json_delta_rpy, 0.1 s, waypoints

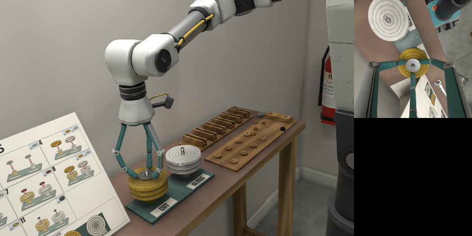R 425 224 91, 1 0 -100, -62 78 0, 44, tips 0 -28 199, 24 14 199, -24 14 199. Base. Camera -158 565 515, 72 -57 -39, -65 -75 -10

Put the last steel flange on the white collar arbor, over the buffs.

{"arm": {"position": {"x": -0.5, "y": -0.1, "z": -0.3}, "rotation": {"roll": 0.1, "pitch": -0.1, "yaw": 0.0}, "grip": 0.28, "thumb": {"thumb_x": 0.0, "thumb_y": -0.9, "thumb_z": 0.1}, "index": {"index_x": 2.6, "index_y": 1.3, "index_z": 0.1}, "middle": {"middle_x": -2.7, "middle_y": 1.1, "middle_z": 0.0}}}
